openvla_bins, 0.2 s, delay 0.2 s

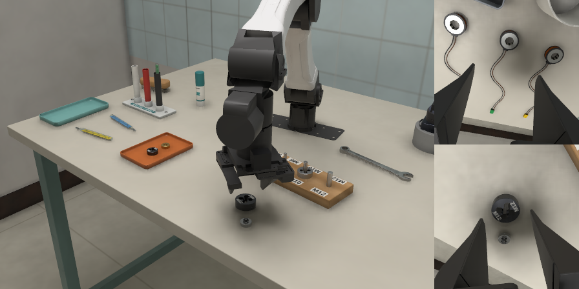R 52 73 851, 2 89 46, 98 -12 18, 56. L 522 120 579, 4 90 44, 83 22 -52, 75. Camera 491, -2 -89 -45

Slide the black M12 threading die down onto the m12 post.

127 128 127 126 128 129 191 128 128 128 128 128 128 255
